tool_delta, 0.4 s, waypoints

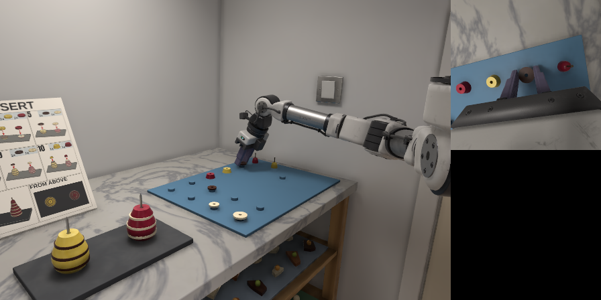R 64 320 1078, -32 90 30, 68 1 73, 31. Base. Camera 352, 0 25 97, 100 -2 0

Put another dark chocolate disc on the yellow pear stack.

R506424443500500500498
